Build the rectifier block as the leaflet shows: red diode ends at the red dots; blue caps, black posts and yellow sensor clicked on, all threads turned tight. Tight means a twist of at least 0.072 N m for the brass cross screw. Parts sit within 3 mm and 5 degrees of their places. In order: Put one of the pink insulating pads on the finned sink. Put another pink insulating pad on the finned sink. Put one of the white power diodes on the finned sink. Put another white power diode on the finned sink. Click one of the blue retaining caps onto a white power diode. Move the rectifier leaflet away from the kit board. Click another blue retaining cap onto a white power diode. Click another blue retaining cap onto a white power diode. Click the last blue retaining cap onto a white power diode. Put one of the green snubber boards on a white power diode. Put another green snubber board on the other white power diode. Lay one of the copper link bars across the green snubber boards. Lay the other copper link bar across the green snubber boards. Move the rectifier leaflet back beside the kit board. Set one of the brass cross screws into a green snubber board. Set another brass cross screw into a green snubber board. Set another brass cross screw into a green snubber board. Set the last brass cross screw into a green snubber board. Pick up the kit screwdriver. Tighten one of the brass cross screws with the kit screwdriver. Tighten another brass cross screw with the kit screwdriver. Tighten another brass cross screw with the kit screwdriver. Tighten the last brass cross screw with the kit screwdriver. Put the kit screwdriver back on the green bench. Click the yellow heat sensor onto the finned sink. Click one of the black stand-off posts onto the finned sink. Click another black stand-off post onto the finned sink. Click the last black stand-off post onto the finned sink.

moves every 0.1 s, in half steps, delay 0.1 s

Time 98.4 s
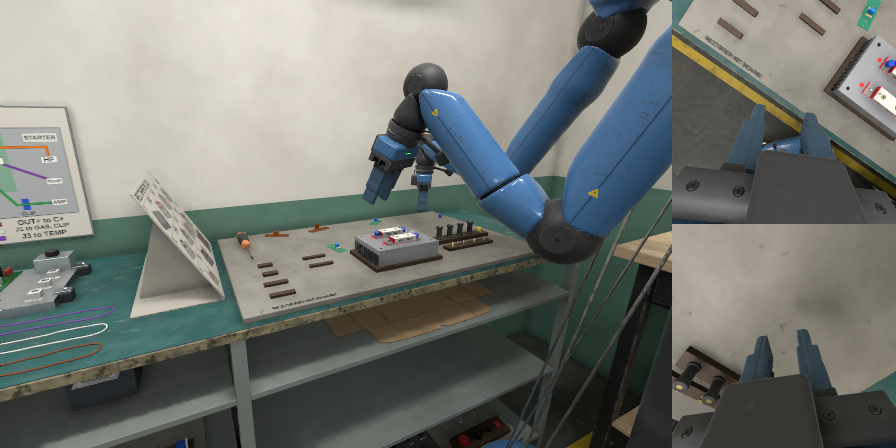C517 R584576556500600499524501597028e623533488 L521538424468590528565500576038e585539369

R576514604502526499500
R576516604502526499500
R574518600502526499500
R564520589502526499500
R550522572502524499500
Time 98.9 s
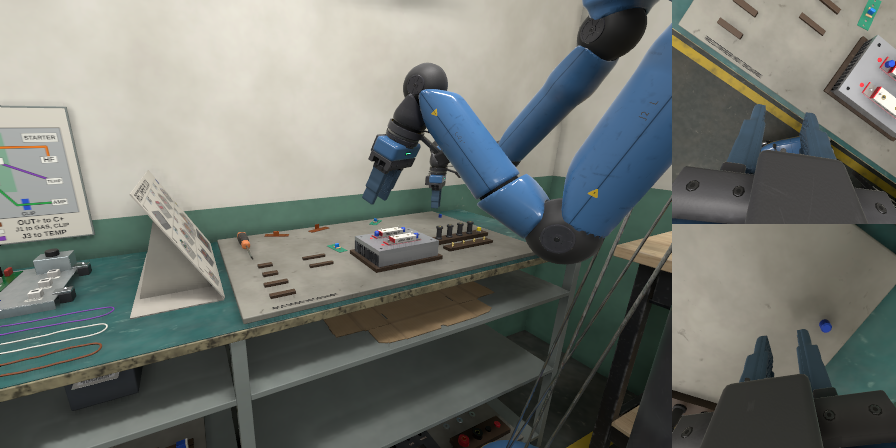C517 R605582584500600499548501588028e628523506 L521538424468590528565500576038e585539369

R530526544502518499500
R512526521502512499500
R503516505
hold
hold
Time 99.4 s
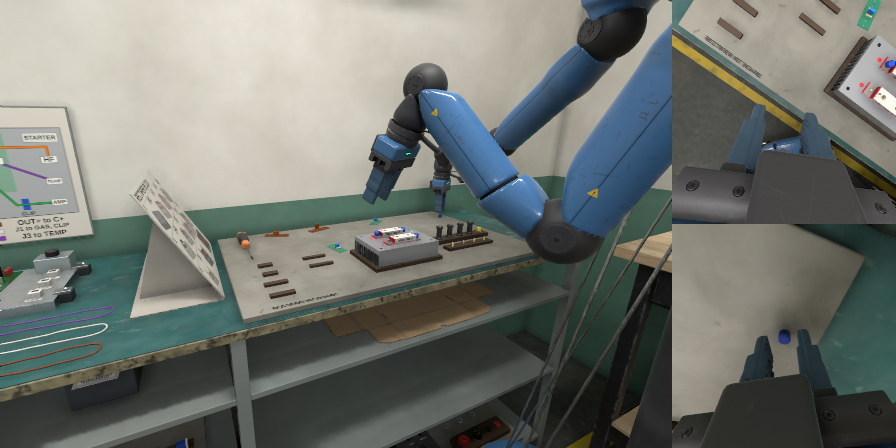C517 R611587592500600500558500581028e630513516 L521538424468590528565500576038e585539369

hold
R498512501
R496524502501500502500
R498526501
R500520500
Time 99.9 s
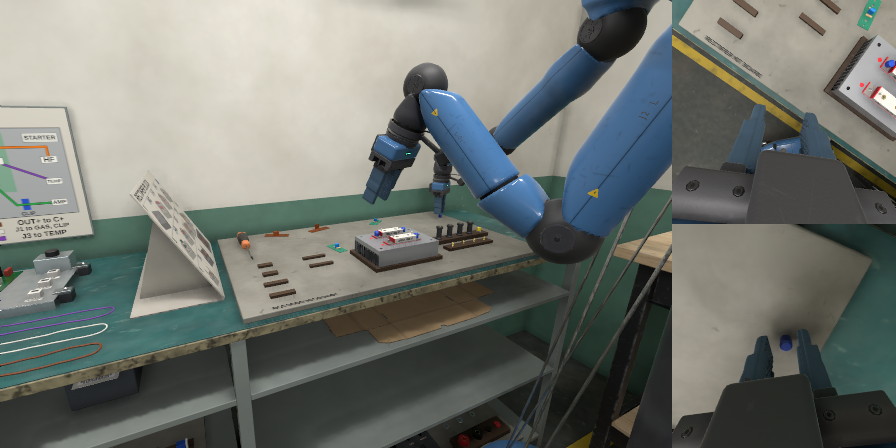C517 R611591592500600500558500581028e630513517 L521538424468590528565500576038e585539369

R500512500
R500508500
R500504500
hold
hold
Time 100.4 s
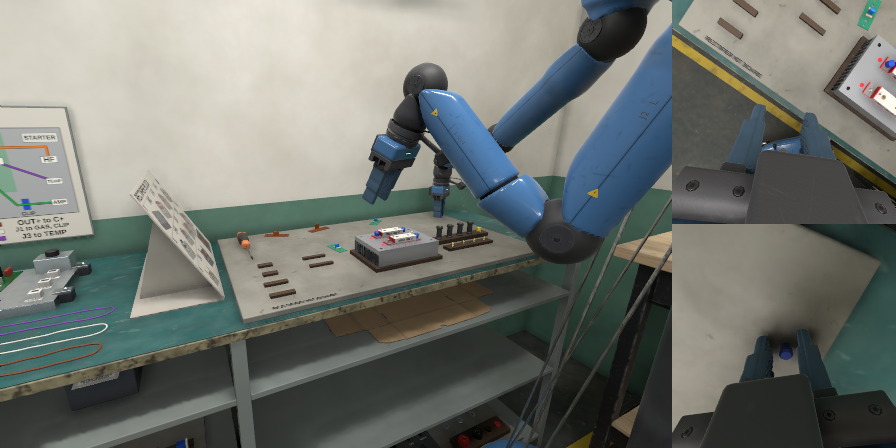C517 R610594592500600500558500581028e630511518 L521538424468590528565500576038e585539369

R500500500500500500478
hold
hold
hold
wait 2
R498496496
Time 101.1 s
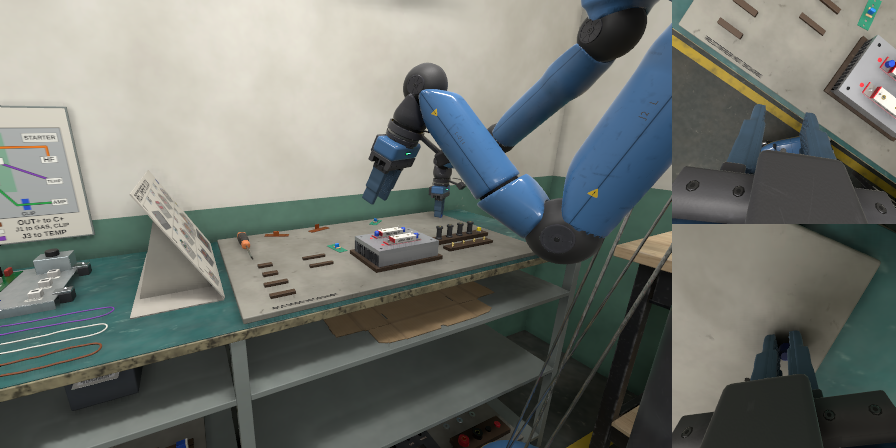C517 R610594592500600500558500581013e629511518 L521538424468590528565500576038e585539369

R491480486500494500500
R483464468500486500500
R467462440500482500500
R451468415500478500500
R442474401499478498500
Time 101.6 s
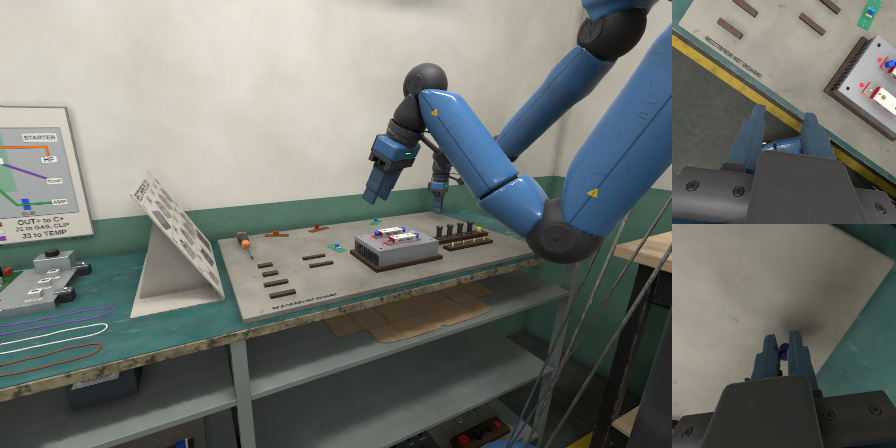C517 R606588586500600501551500586013e629521509 L521538424468590528565500576038e585539369

R440478396497478499500
R439480394498476501500
R438482397498476501500
R438480397497476499500
R439480394497478499500
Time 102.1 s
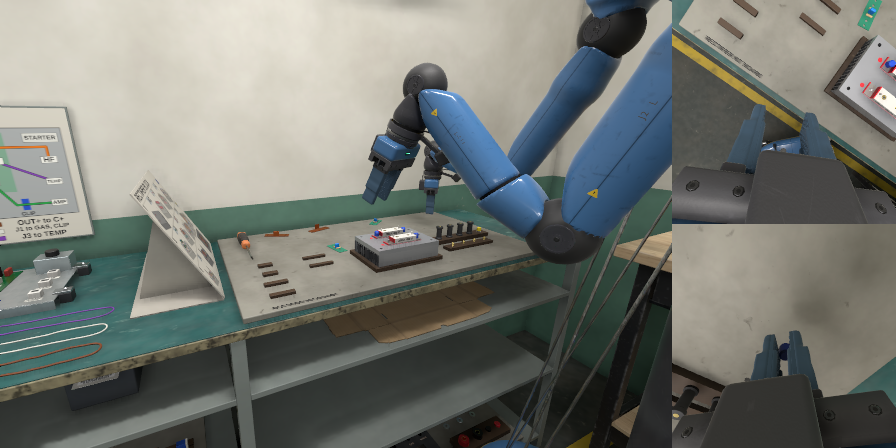C517 R590581558500600501531499595013e627534488 L521538424468590528565500576038e585539369

R439480394498478501500
R439480394500476500500
R439480394500476500500
R437480395498478501500
R436480398500478504500
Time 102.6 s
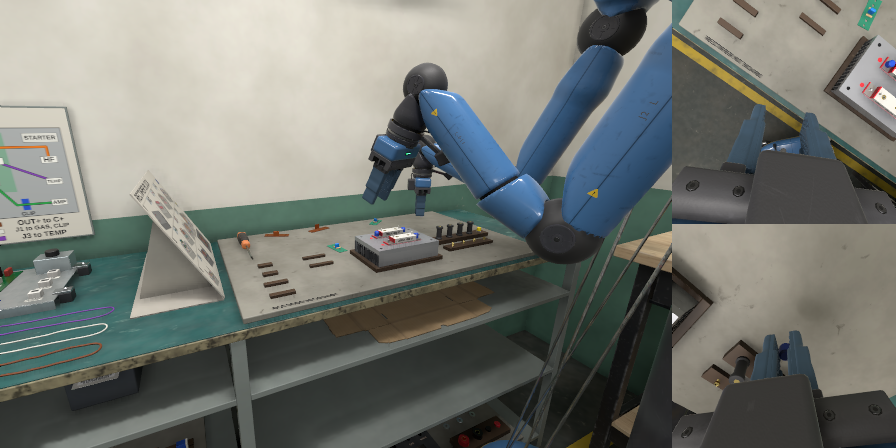C517 R574576532500600501512499599013e625539473 L521538424468590528565500576038e585539369

R436480398504476509500
R437480395504476509500
R437480395503476507500
R435478396502476508500
R434480394502478508500
